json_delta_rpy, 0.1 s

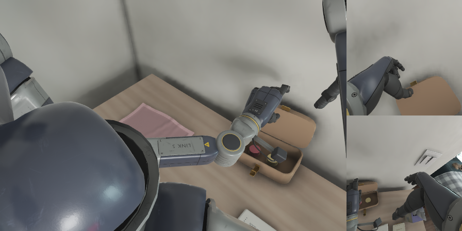R 524 -281 393, 9 20 -98, 85 -53 -3, 96, tips 15 -12 123, 21 106 124, 4 106 125, -13 107 122, -28 104 102. L 637 -112 199, 82 3 -57, -56 -11 -82, 40, tips 15 -9 124, 15 -84 125, 6 -44 74, -10 -40 66, -22 -39 60. Camera 73 -355 732, 44 56 -70, 73 -68 -9

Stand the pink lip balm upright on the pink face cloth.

{"left": {"position": {"x": -9.0, "y": 0.7, "z": -3.9}, "rotation": {"roll": 0.3, "pitch": 4.0, "yaw": -1.0}}}
